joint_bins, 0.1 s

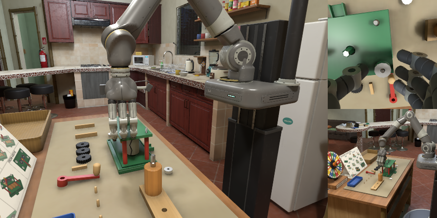R joints 26 33 32 111 -39 50 -66, 564 6 163, 0 0 -100, 27 96 0, 46, tips 0 -36 176, 30 33 178, 0 33 178, -30 33 178. Torso joints 854. Base. Camera 754 646 412, -46 -85 -26, -88 47 0

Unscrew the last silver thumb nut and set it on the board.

123 132 127 121 126 132 129 74 128 128 128 128 128 128 128 128 128 128 128 128 128 128 128 128
